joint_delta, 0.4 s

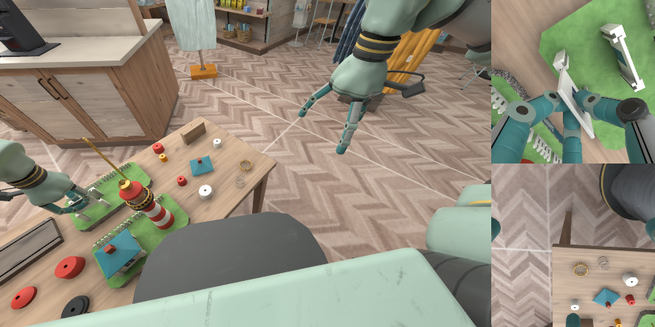R joints 114 57 -83 118 -117 136 91, 383 -280 1082, 0 0 -100, -23 97 0, 142, tips 0 -82 147, 71 41 147, -71 41 147. L joints 102 78 -113 107 -121 92 42, 404 470 848, 2 2 -100, 76 65 3, 0, tips 0 10 146, 5 -4 145, -5 -4 145. Torso joints 312. Base. Camera 99 -12 1340, 61 -10 -79, -17 -99 0

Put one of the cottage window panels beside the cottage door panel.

Rm500500500 L487498498499501483510518t500479487i477515481m522514482 B500500500
